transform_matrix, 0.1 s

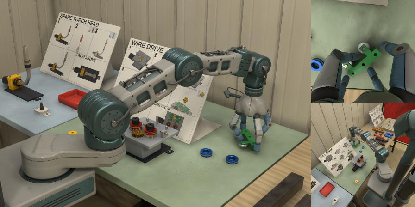R 706 -226 866, 0 0 -100, 81 -58 0, 42, tips 0 -31 157, 74 0 157, 0 31 158, -74 0 158. Base. Camera -474 -1022 1631, 62 66 -42, 73 -68 -1
matrix: 0.580 0.814 0.001 0.706 0.814 -0.580 -0.005 -0.226 -0.003 0.003 -1.000 0.866; gripper: 0.042; thumb: 0.000 -0.031 0.157; index: 0.074 0.000 0.157; middle: 0.000 0.031 0.158; ring: -0.074 0.000 0.158
base: 0.000 0.000 0.000

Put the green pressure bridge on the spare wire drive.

matrix: 0.580 0.814 0.002 0.706 0.814 -0.580 -0.004 -0.226 -0.002 0.004 -1.000 0.861; gripper: 0.043; middle: 0.000 0.031 0.157; ring: -0.074 0.000 0.157
